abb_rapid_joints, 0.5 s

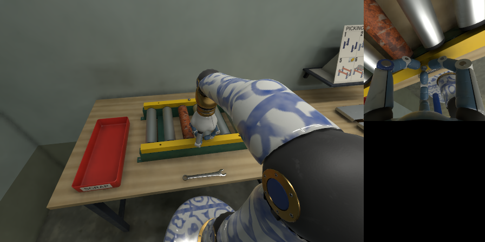R joints 10 -7 11 118 2 70 150, 370 12 97, -1 0 -100, -86 -50 0, 20, tips 0 -18 132, 16 9 132, -16 9 132. Torso joints 349. Base. Camera 21 139 557, 71 -10 -70, -14 -99 0
MoveAbsJ [10.3,-7.1,11.1,117.5,1.7,69.7,150.1], vmax, fine, tool0;
g_MoveTo 20.0;
Set_thumb [0.0,-17.7,132.3];
Set_index [15.9,8.5,132.3];
Set_middle [-16.1,8.7,132.2];
Set_torso [349.4];
Set_base [0.0,0.0,0.0];

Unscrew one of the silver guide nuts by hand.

MoveAbsJ [10.1,-7.2,11.2,117.6,1.7,69.8,149.1], vmax, fine, tool0;
g_MoveTo 10.7;
Set_thumb [0.0,-12.7,132.3];
Set_index [11.9,6.6,132.3];
Set_middle [-12.1,6.7,132.2];
Set_base [0.0,-0.1,0.0];
